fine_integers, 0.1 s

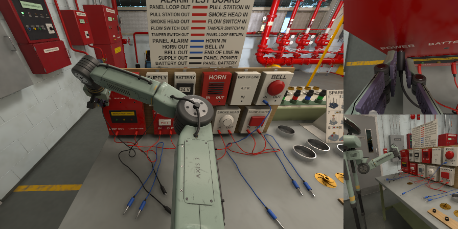R 749 478 260, 52 37 -77, 25 -93 -27, 13. Base. Camera 243 21 567, 82 20 -53, 24 -97 0
74909,47843,26040,-26659,-2287,-8267,1272,0,0,0

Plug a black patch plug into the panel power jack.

75005,47869,26005,-25517,-1756,-10942,0,-5,-6,0
